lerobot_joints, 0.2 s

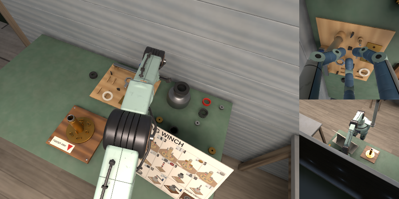R joints -12 56 50 5 58 -148, 694 174 142, 17 13 -98, -92 39 -10, 16, tips 0 -16 147, 14 8 146, -14 8 146. Torso joints 302. Base. Camera 209 -19 867, 48 18 -86, 40 -91 4
{"j1.pos": -12.0, "j2.pos": 55.6, "j3.pos": 49.7, "j4.pos": 5.0, "j5.pos": 58.0, "j6.pos": -148.2, "grip.pos": 11, "thumb_x.pos": 0.0, "thumb_y.pos": -16.4, "thumb_z.pos": 146.6, "index_x.pos": 13.7, "index_y.pos": 8.1, "index_z.pos": 146.4, "middle_x.pos": -13.8, "middle_y.pos": 8.0, "middle_z.pos": 146.5, "t1.pos": 302.5, "forward.pos": 0.0, "left.pos": 0.0, "turn_left.pos": 0.0}

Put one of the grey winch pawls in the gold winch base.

{"j1.pos": -12.2, "j2.pos": 60.3, "j3.pos": 48.2, "j4.pos": 4.5, "j5.pos": 54.6, "j6.pos": -161.4, "grip.pos": 11, "thumb_x.pos": 0.0, "thumb_y.pos": -16.2, "thumb_z.pos": 147.0, "index_x.pos": 14.0, "index_y.pos": 8.2, "index_z.pos": 146.6, "middle_x.pos": -14.0, "middle_y.pos": 8.2, "middle_z.pos": 146.6, "t1.pos": 302.5, "forward.pos": 0.0, "left.pos": 0.0, "turn_left.pos": 0.0}
